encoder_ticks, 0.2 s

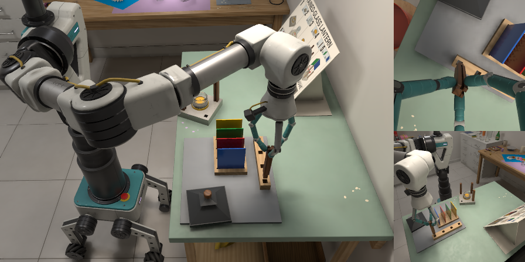R joints 114 39 -103 85 105 -91 -52, 671 -248 1022, 0 0 -100, -11 99 0, 15, tips 0 -12 198, 12 7 198, -13 8 199. Torso joints 310. Base. Camera 580 -836 1705, -12 68 -72, 99 12 -4
3341,2494,879,3011,3240,1011,1451,15,0,-12,198,12,7,198,-13,8,199,310,0,0,2048

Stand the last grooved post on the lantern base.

3357,2488,890,3003,3252,987,1456,0,0,-10,197,8,6,196,-8,6,198,310,0,0,2048
